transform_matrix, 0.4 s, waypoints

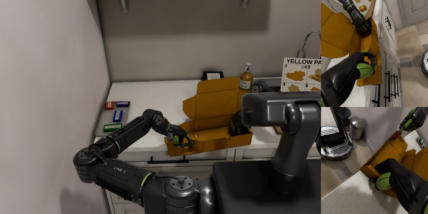R 576 -106 928, 8 -22 -97, -35 91 -23, 3, tips 19 37 124, 24 56 124, 4 54 122, -12 51 120, -27 57 109. L 470 208 949, 0 1 -100, -48 88 1, 0, tips 32 -78 95, 29 -109 121, 5 -40 64, -10 -37 59, -22 -37 54. Base. Camera -368 249 1744, 82 2 -56, 0 -100 -4
right matrix: -0.931 -0.354 0.083 0.576 -0.364 0.906 -0.215 -0.106 0.001 -0.231 -0.973 0.928; gripper: 0.003; thumb: 0.019 0.037 0.124; index: 0.024 0.056 0.124; middle: 0.004 0.054 0.122; ring: -0.012 0.051 0.120; little: -0.027 0.057 0.109
left matrix: -0.879 -0.477 0.003 0.470 -0.477 0.879 0.009 0.208 -0.007 0.006 -1.000 0.949; gripper: 0.000; thumb: 0.032 -0.078 0.095; index: 0.029 -0.109 0.121; middle: 0.005 -0.040 0.064; ring: -0.010 -0.037 0.059; little: -0.022 -0.037 0.054
base: 0.000 0.000 0.000

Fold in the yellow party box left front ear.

right matrix: -0.929 -0.361 0.079 0.575 -0.369 0.902 -0.225 -0.107 0.010 -0.238 -0.971 0.911; gripper: 0.000; thumb: 0.020 0.075 0.104; index: 0.020 0.038 0.117; middle: 0.004 0.053 0.121; ring: -0.012 0.051 0.119
left matrix: -0.916 -0.401 0.001 0.512 -0.401 0.916 0.005 0.181 -0.003 0.004 -1.000 0.950; thumb: 0.033 -0.078 0.095; index: 0.028 -0.109 0.121; ring: -0.010 -0.038 0.059
